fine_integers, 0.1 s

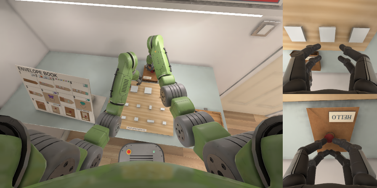R 688 -85 59, 20 -3 -98, 14 99 0, 12, tips 18 -14 146, 18 14 145, -18 3 146, -18 -8 146. L 557 55 72, 25 -3 -97, 15 99 0, 48, tips 19 32 147, 18 -32 147, -18 -32 147, -18 32 147. Base. Head 0 60. Camera 101 0 690, 50 0 -87, 0 -100 0
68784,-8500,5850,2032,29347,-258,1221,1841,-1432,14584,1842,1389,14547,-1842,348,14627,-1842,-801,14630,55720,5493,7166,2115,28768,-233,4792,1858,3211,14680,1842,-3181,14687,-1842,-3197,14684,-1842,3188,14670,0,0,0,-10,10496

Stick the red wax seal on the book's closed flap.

68860,-8460,5683,2024,29333,-236,0,1841,-1083,14444,1842,862,14347,-1842,-608,14147,-1842,157,14221,55759,5505,7138,2116,28777,-231,4857,1922,3234,14681,1842,-3219,14721,-1842,-3166,14616,-1842,3180,14622,1,8,0,-7,10481
